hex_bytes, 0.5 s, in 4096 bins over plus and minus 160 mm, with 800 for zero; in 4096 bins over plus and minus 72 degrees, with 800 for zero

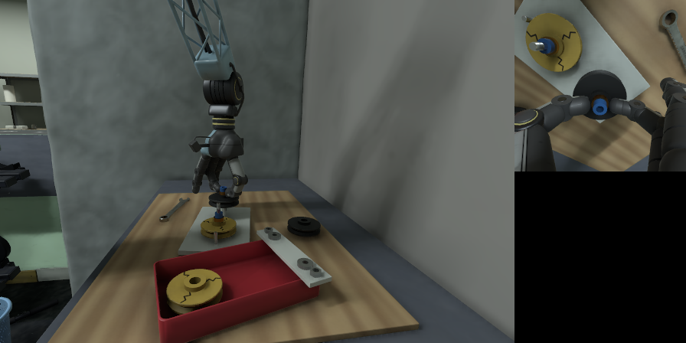R -88 205 656, 0 100 0, -70 0 71, 26, tips 0 -26 158, 30 98 176, 0 23 160, -30 94 176. Camera 299, 1 21 98, 100 -2 0

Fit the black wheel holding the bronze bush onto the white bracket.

80B7F895F800800800EE4800800800800800800800800800800800800
